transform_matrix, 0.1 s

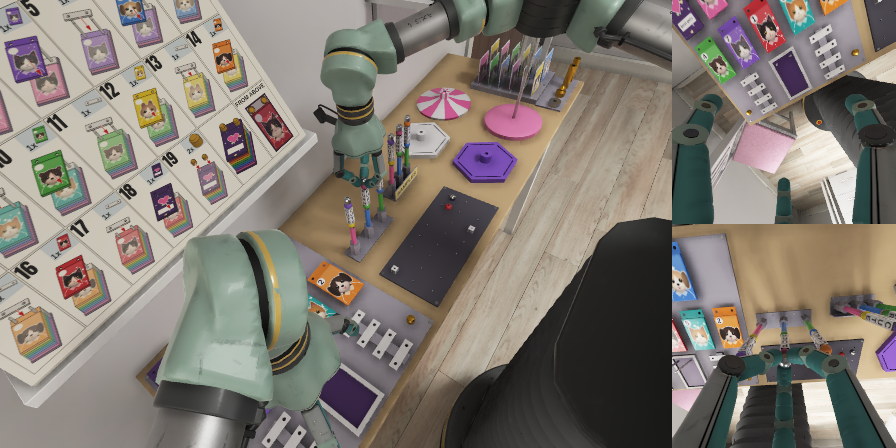R 598 -88 188, 0 0 -100, -57 -82 0, 8, tips 0 -11 146, 11 6 146, -11 7 146. L 421 270 257, 0 0 -100, 0 -100 0, 142, tips 0 82 147, 71 -41 147, -71 -41 147. Camera 282 303 699, 45 -42 -79, -79 -59 -14
right matrix: 0.821 -0.572 0.000 0.598 -0.572 -0.821 0.001 -0.088 -0.001 -0.001 -1.000 0.188; gripper: 0.008; thumb: 0.000 -0.011 0.146; index: 0.011 0.006 0.146; middle: -0.011 0.007 0.146
left matrix: 1.000 0.000 -0.002 0.421 0.000 -1.000 0.000 0.270 -0.002 0.000 -1.000 0.257; gripper: 0.142; thumb: 0.000 0.082 0.147; index: 0.071 -0.041 0.147; middle: -0.071 -0.041 0.147

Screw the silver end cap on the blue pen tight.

right matrix: 0.291 -0.957 -0.001 0.597 -0.957 -0.291 0.001 -0.088 -0.001 0.000 -1.000 0.188; gripper: 0.000; thumb: 0.000 -0.005 0.142; index: 0.001 0.003 0.141; middle: -0.002 0.001 0.141
left matrix: 1.000 0.000 -0.001 0.421 0.000 -1.000 0.000 0.270 -0.001 0.000 -1.000 0.257
